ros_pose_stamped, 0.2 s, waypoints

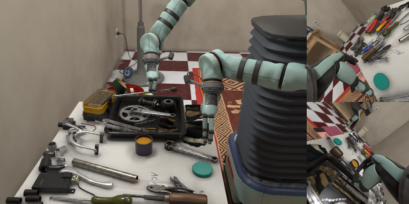R 556 -3 509, -2 9 -100, 1 100 9, 0, tips 14 30 90, 16 45 92, 6 37 53. L 381 238 510, 0 0 -100, -3 -100 0, 81, tips 13 8 104, 17 -87 105, 3 -86 106. Camera 483 937 969, 7 -88 -46, -100 -8 0
right_pose: {position: {x: 0.5558, y: -0.0031, z: 0.5090}, orientation: {x: -0.002, y: -0.999, z: -0.044, w: 0.010}}
right_gripper: {position: 0.0000}
right_thumb: {thumb_x: 0.0143, thumb_y: 0.0298, thumb_z: 0.0903}
right_index: {index_x: 0.0158, index_y: 0.0447, index_z: 0.0916}
right_middle: {middle_x: 0.0056, middle_y: 0.0374, middle_z: 0.0529}
left_pose: {position: {x: 0.3814, y: 0.2383, z: 0.5096}, orientation: {x: -1.000, y: 0.017, z: 0.000, w: 0.001}}
left_gripper: {position: 0.0806}
left_thumb: {thumb_x: 0.0126, thumb_y: 0.0081, thumb_z: 0.1040}
left_index: {index_x: 0.0175, index_y: -0.0866, index_z: 0.1050}
left_middle: {middle_x: 0.0034, middle_y: -0.0864, middle_z: 0.1056}

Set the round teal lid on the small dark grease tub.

right_pose: {position: {x: 0.5549, y: -0.0031, z: 0.5009}, orientation: {x: -0.001, y: -0.999, z: -0.044, w: 0.012}}
right_gripper: {position: 0.0003}
right_thumb: {thumb_x: 0.0157, thumb_y: 0.0371, thumb_z: 0.0867}
right_index: {index_x: 0.0172, index_y: 0.0377, index_z: 0.0874}
left_pose: {position: {x: 0.3803, y: 0.2382, z: 0.5027}, orientation: {x: -1.000, y: 0.017, z: 0.002, w: 0.001}}
left_thumb: {thumb_x: 0.0126, thumb_y: 0.0077, thumb_z: 0.1041}
left_index: {index_x: 0.0175, index_y: -0.0867, index_z: 0.1049}
left_middle: {middle_x: 0.0033, middle_y: -0.0856, middle_z: 0.1056}
